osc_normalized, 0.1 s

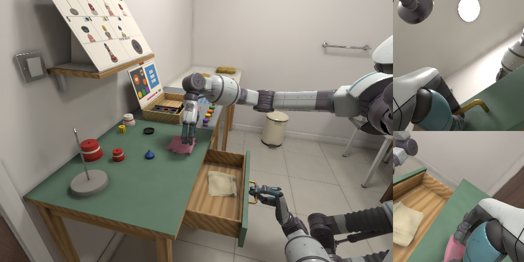R 814 -104 861, -1 -1 -100, 0 100 -1, 38, tips 22 29 153, 30 88 155, 6 87 155. L 507 9 719, 98 1 18, 18 -1 -98, 0, tips 20 -52 153, 26 -64 154, 6 -59 153. Base. Camera 611 691 1359, 19 -85 -49, -97 -24 3

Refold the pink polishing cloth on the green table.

[-0.003, 0.037, -0.050, 0.000, 0.000, 0.000, 0.50, 0.000, 0.009, -0.001, 0.000, -0.013, -0.001, 0.000, -0.007, 0.000, 0.000, 0.000, 0.000, 0.000, 0.000, 0.000, 1.00, 0.000, 0.000, 0.000, 0.000, 0.000, 0.000, 0.000, 0.000, 0.000, 0.000, 0.000, 0.000]
